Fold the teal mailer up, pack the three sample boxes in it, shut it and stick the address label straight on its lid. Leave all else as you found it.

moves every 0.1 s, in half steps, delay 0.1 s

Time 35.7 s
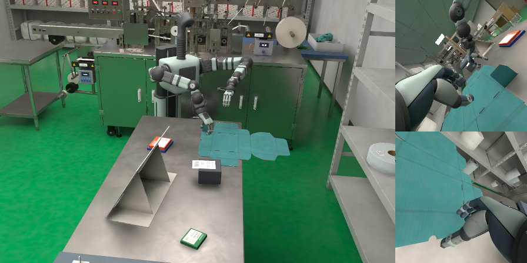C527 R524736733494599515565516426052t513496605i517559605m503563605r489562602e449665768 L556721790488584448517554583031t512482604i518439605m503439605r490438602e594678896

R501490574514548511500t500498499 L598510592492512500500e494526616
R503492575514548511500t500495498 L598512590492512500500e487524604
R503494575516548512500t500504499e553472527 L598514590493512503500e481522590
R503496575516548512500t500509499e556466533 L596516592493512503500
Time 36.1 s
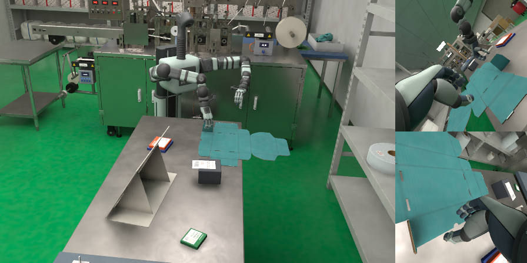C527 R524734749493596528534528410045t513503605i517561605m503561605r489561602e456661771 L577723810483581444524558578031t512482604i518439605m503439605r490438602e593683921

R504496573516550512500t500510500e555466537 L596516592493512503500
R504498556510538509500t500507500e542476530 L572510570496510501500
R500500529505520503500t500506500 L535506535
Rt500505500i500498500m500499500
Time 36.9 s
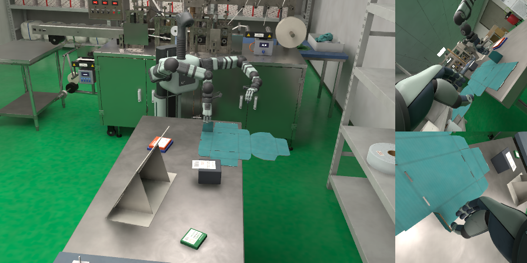C527 R525734763497592538503539408022t513523603i518557604m503559605r489561602e466653779 L594726827478579443529561574031t512482604i518439605m503439605r490438602e589686935

L497496503
R496502499 L493494505
hold
hold
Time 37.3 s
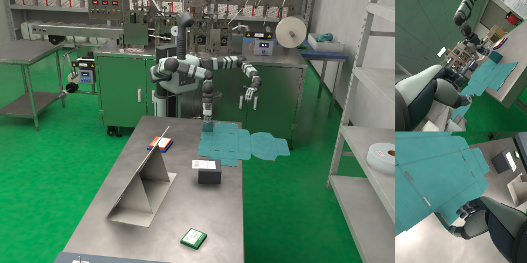C527 R526734763497592538504538408030t512518604i518561606m503561605r489561602e467653779 L594726828478579443528561574031t512482604i518439605m503439605r490438602e589686936

hold
R498520508e506504501
R498540516e510508500
R497550520498500498500e511516496
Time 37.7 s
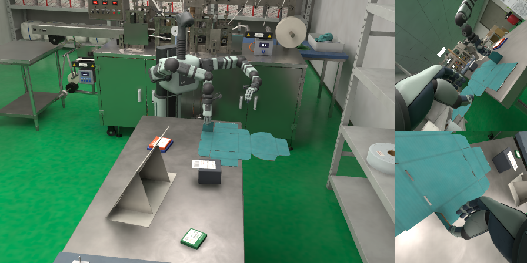C527 R526737764497592538504538408030t512518605i518561606m503561605r489561602e467654779 L594726828478579443528561574031t512482604i518439605m503439605r490438602e588686936

R498548518
R497530512
hold
L498498502
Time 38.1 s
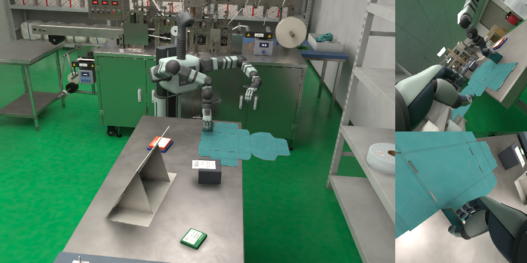C527 R526745767498593538504538408030t512518605i518561606m503561605r489561602e468657778 L594726827478579443528561574031t512482604i518439605m503439605r490438602e588686936

hold
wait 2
R497500497
R495500497
hold
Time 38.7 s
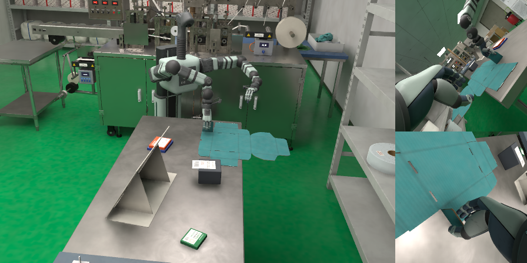C527 R526745766498593538504538408030t512518605i518561606m503561605r489561602e468657778 L594726828478579443528561574031t512482604i518439605m503439605r490438602e588686936

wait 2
Rt500504500i500496500m500496500r500497500
Rt500506500i500494500m500495500r500496500
Ri500494500m500495500r500496500
Rt500505500i500494500m500495500r500496500
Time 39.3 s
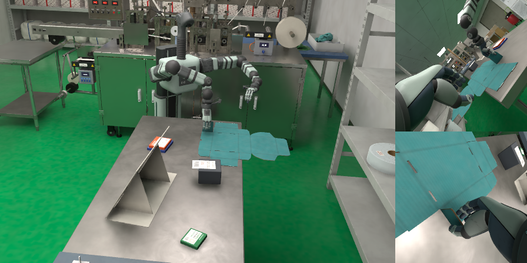C527 R525745766498593538504538408024t512521605i518558606m503558605r489559602e468657778 L594726828478579443529561574031t512482604i518439605m503439605r490438602e588686936

Rt500504500i500494500m500495500r500496500
Rt500504500i500494500m500495500r500496500
Rt500504500i500494500m500495500r500496500
Rt500505500i500494500m500495500r500496500
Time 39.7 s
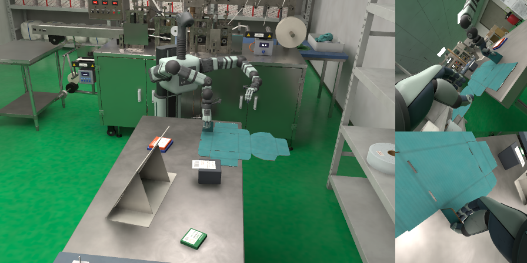C527 R525745766498593538504538408012t513526605i518550606m503552605r489554602e468657778 L594726828478579443529561574031t512482604i518439605m503439605r490438602e588686936

Rt500505500i500493500m500495500r500496500
Rt500505500m500495500r500496500
Rt500500499i500498499m500494500r500496500
Rt501513495i499491496m500497498r500493500
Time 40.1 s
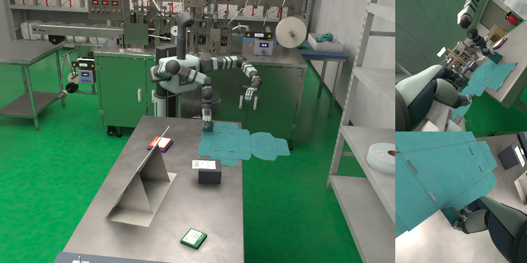C527 R525745766498593538504538408002t513530605i518545606m503546606r489549602e468657778 L594726828478579443529561574031t512482604i518439605m503439605r490438602e588686936

Rt503525488i498484492m500495496r500491500
Rt505533482i498480490m501494495
Rt504531483
Ri496479489m500494496r501495497
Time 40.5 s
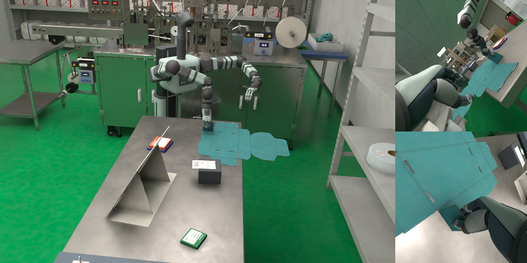C527 R525745766498593538504538407000t514533604i520544606m504543604r489541602e468657778 L594726828478579443529561574031t512482604i518439605m503439605r490438602e588686936

Ri497478488m500493496r502493497
hold
hold
R462498514500498498500
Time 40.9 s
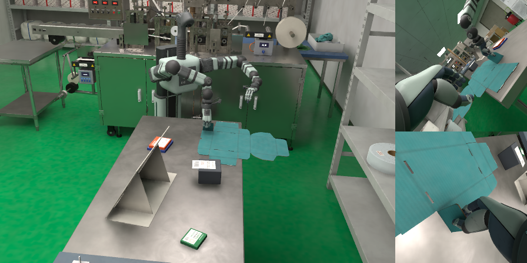C527 R526745766498593538504538408000t514534604i518544606m504543604r490540603e468657778 L594726828478579443529561574031t512482604i518439605m503439605r490438602e588686936

R427498531
R416498546500496500500
R425500549500492500500
R442500520500478500500
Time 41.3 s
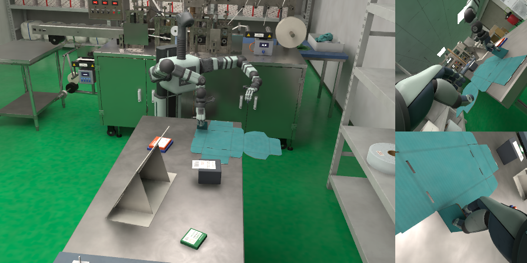C527 R514745772498593538506538408000t514534604i518544606m505543604r490540603e458654775 L594726827478579443529561574031t512482604i518439605m503439605r490438602e588686936

R453500483500462502500t502529483i498478488m499494497r501495497
R456500461502454502500
R453500454502454500500
R451500452500452500500
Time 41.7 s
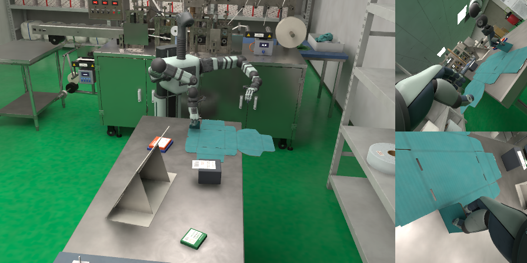C527 R503745770489593536527537411000t514534603i518545606m503542604r490538601e446654773 L594726828478579443528561574031t512482604i518439605m503439605r490438602e588686936

R453498452500452500500t501528484i498476487m501496498r500498499e434518491
R458498451500452500500
R462500452500452500500
R468500452500450500500
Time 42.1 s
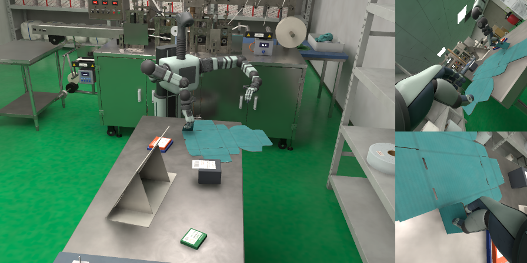C527 R493745760478593530555537425000t515535603i518546606m503542604r490537601e432657771 L594726828478579443529561574031t512482604i518439605m503439605r490438602e588686936

R474500451500450500500
R482498453500450500500
R490498455500452500500
R497500460500452500500t500527485i498474487r501498499
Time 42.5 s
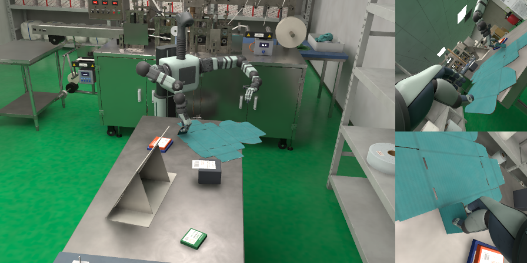C527 R488745749469593520578537449000t515535603i517546606m503542604r490537601e426658771 L594726827478579443529561574031t512482604i518439605m503439605r490438602e588686936

R504500466500450500500
R510498474498450500500
R512498482498454500500
R507498495500460502500
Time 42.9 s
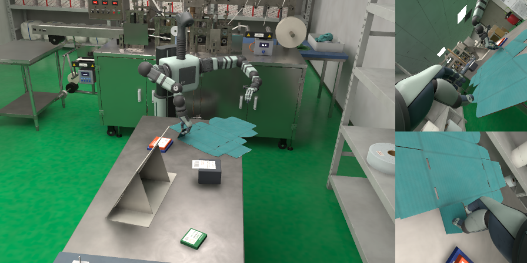C527 R489745741464593508591537479000t515535603i517546607m503542604r491537601e430658770 L594726827478579443529561574031t512482604i518439605m503439605r490438602e588686936

R496498509500466500500
R466498525500480500500e466500505
R439500535500492500500t499528484i498474485m500497498r500499499e437504508
R451500528
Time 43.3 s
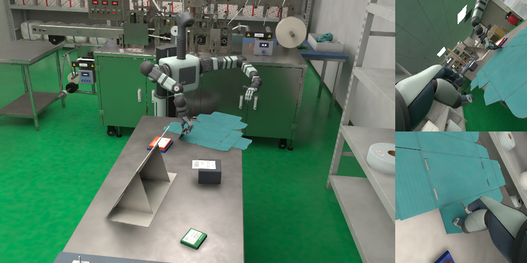C527 R487745742463593499593537501000t515535603i517546606m503542604r491537601e430658771 L594726827478579443528561574031t512482604i518439605m503439605r490438602e588686936

hold
hold
hold
R500498502
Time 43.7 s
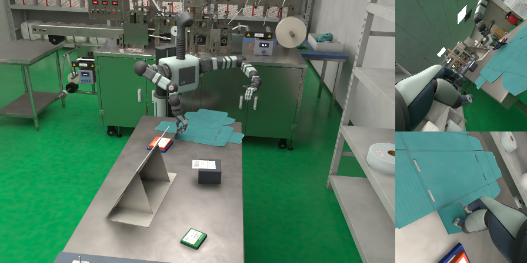C527 R481745745463593499593537501000t514535603i518545606m503542604r490539601e423658772 L594725827478579443529561574031t512482604i518439605m503439605r490438602e588686936

hold
Rt499515493i499487494m501498499r500499499
Rt500499500i500499500m500499500r500499500
Ri500501500m500501500r500501500
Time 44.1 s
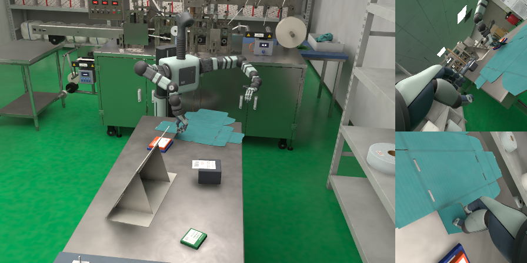C527 R481745745463593499593537501000t514534603i518545606m503543604r490539601e423658772 L594726828478579443529561574031t512482604i518439605m503439605r490438602e588686936

hold
Rt500501500m500502500r500502500
Rt500500499i500501500r500502500
Rt500496499i500505499m499505500r500505500
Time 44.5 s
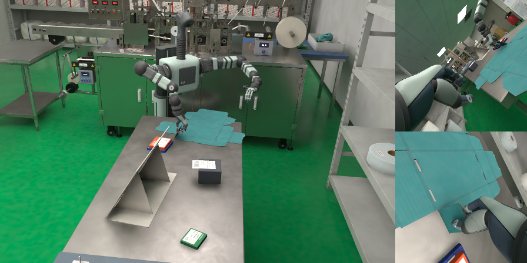C527 R481745745462593499593538501001t514532604i518547606m503544604r490540601e423658772 L594726827478579443529561574031t512482604i518439605m503439605r490438602e588686936

Rt499491500i500510498m500509500r500510500
Rt499487501i500512499m500512501r500513501
Rt499488501i500510500m501512501r500515501
Rt499493501r500512501
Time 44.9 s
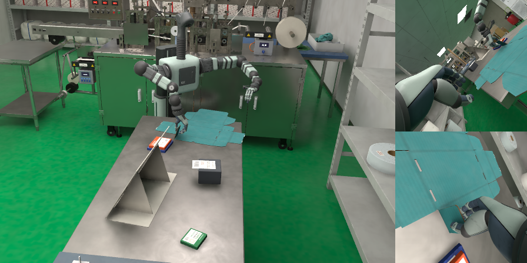C527 R481745745462593499593538501017t513524604i518556605m503553604r490550602e423658772 L594726827478579443529561574031t512482604i518439605m503439605r490438602e588686936

Rt500498500
Rm500502500
hold
hold
hold
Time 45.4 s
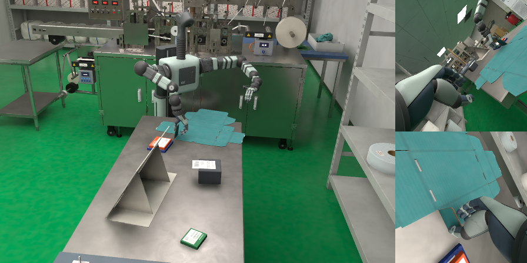C527 R481745745462593499593538501030t513518604i518561605m503561605r490561602e423658772 L594726827478579443529561574031t512482604i518439605m503439605r490438602e588686936

R502488500
R512466501
R518448502
R522442503
R516456502
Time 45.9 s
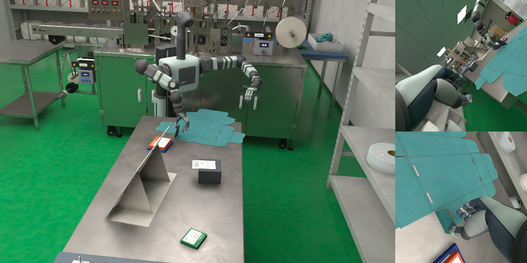C527 R484739745463593499593537501030t513518604i518561605m503561605r490561602e425655773 L594726827478579443529561574031t512482604i518439605m503439605r490438602e588686936

R506478501
hold
hold
hold
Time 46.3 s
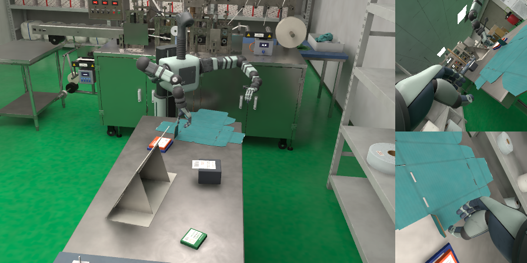C527 R486733745462593499593538501030t513518604i518561605m503561605r490561602e426652774 L594726828478579443529561574031t512482604i518439605m503439605r490438602e588686936

hold
R500500502
hold
R500500502
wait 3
R498496502 L498496502
R498486502e500490498 L498486502e501488496
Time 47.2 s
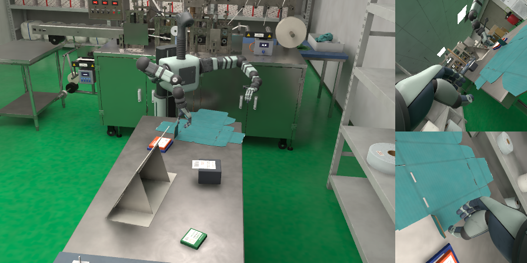C527 R486734745462593499593538501030t513518604i518561605m503561605r490561602e426652774 L594726828478579443529561574031t512482604i518439605m503439605r490438602e588686936

R498472502e502476498 L498472502e501472496
R498458502e502464498 L498458502e501462496
R498450502e502456500 L498448502e500458498
R500446502e504452501 L498444502e500454498
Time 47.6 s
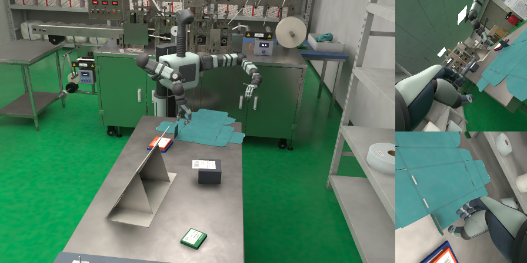C527 R486727745463593499593537501030t513518604i518561605m503561605r490561602e426648774 L594719827478579443529562573031t512482604i518439605m503439605r490438602e588682936

R498452502e504456501 L498452502e501456496
R498460502e504460499 L498460500e501460496
R498462500e504462499 L498460500e503460495
R498460500e504460499 L498458502e501460496
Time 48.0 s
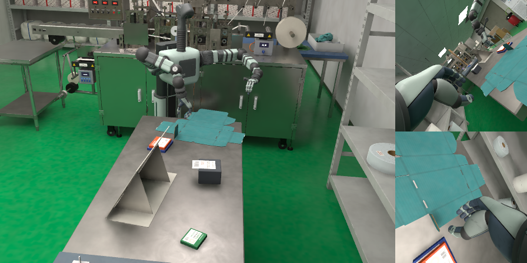C527 R486717745462593499593538501030t513518604i518561605m503561605r490561602e426638774 L594709827478579443528561574031t512482604i518439605m503439605r490438602e588672936

R498458502e502460498 L498458502e501458496
R497456503e502458498 L498458502e501458496
R498456502e504458499 L500454502e501456496
R498460502e504460499 L500458502e501458496
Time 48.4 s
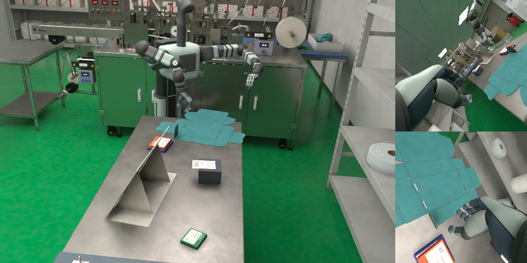C527 R486708745463593499593537501030t513518604i518561605m503561605r490561602e426629774 L594700827478579443529561573031t512482604i518439605m503439605r490438602e588664936

R500460502e504462499 L498460502e501460496
R500464502e505464497 L498464502e503462495
R498472502e505466495 L498472502e503462495
R496486501 L498486502e503476495
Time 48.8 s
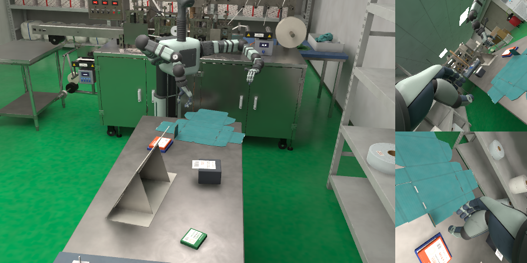C527 R486700745463593499593537501030t513518604i518561605m503561605r490561602e426621774 L594692828478579443529561574031t512482604i518439605m503439605r490438602e588655936

hold
R498500500
hold
hold
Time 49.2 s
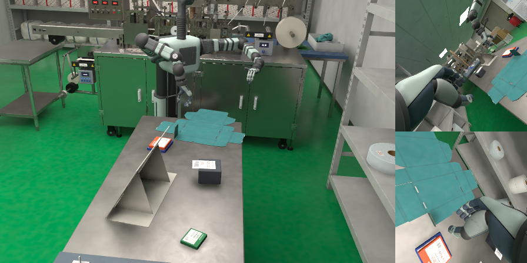C527 R486700745462593499593538501030t513518604i518561605m503561605r490561602e426618774 L594692827478579443529561574031t512482604i518439605m503439605r490438602e588652936

hold
B501502496
B503505488
B506510477
B509514467
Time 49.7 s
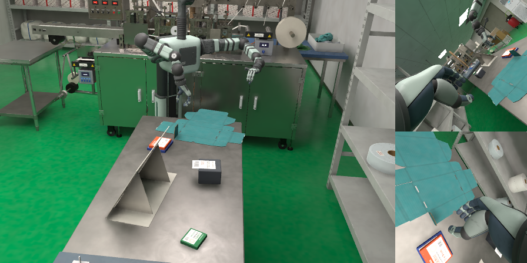C527 R484699745463593500593537499030t513518604i518561605m503561605r490561602e426618774 L593691825477579443530561573031t512482604i518439605m503439605r490438602e590652934

B511518458
R502498502 B514522448
B516525440
B518527434
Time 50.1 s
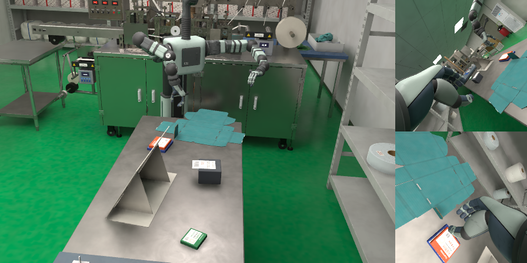C527 R475699745463593505592538487030t513518604i518561605m503561605r490561602e421618781 L594691810469579447540561568031t512482604i518439605m503439605r490438602e604652920

B519530428
B521532423
B522533420
B523534418
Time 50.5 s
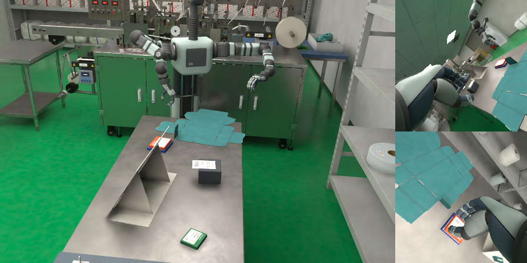C527 R460699748465593513587537468030t513518604i518561605m503561605r490561602e415618794 L590691786458579455553561558031t512482604i518439605m503439605r490438602e623652893

B523534417
B523534418
B522533422
B521531425
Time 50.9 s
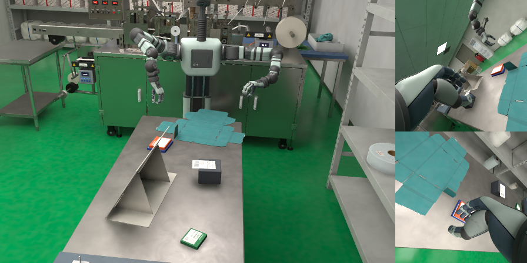C527 R445699754469593521576538448030t513518604i518561605m503561605r490561602e412618810 L580692759449579466566561544031t512482604i518439605m503439605r490438602e637652856

B519529429
B518527434
B515524442
B513521450
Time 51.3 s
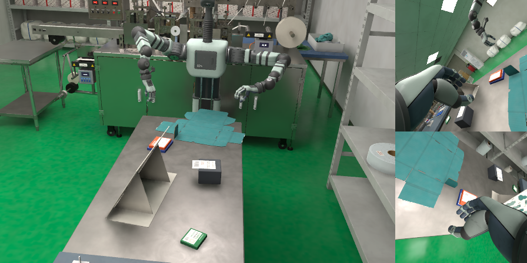C527 R433699763474593527564538433030t513518604i518561605m503561605r490561602e413618825 L567692740443579477573561529031t512482604i518439605m503439605r490438602e642652822

B510517459
B508513470
B505509480
B503505490
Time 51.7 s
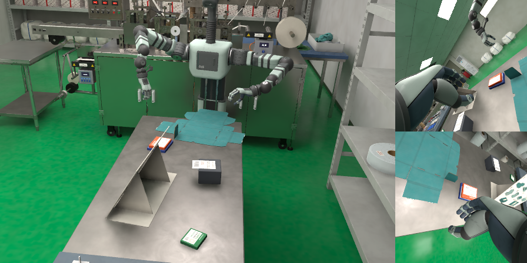C527 R428699768477593529556538426030t513518604i518561605m503561605r490561602e414618833 L558692731441579484576561521031t512482604i518439605m503439605r490438602e642652802

hold
hold
hold
hold
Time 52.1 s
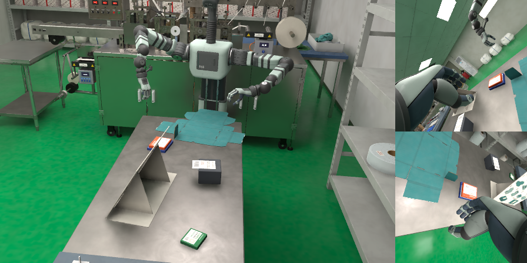C527 R427699769477593530556537426030t513518604i518561605m503561605r490561602e415618834 L557691731441579484576561520031t512482604i518439605m503439605r490438602e642652799

hold
R531530528492488490500 L509536531499510494500
R560560553485476478500 L516572563499520487500
R572574570482472473500 L519588580500524484500
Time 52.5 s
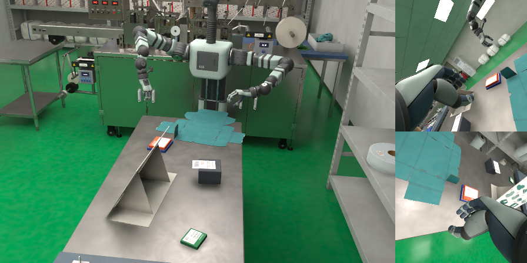C527 R432704772480595525562532428030t513518604i518561605m503561605r490561602e413620836 L559697734442581487579559517031t512482604i518439605m503439605r490438602e642652799

R571572567482472473500 L517586580500524484500
R574574564483472474500 L518590576500524484500
R574576562483472474500 L520592572500524484500
R572574562482472473500 L520590572500524484500
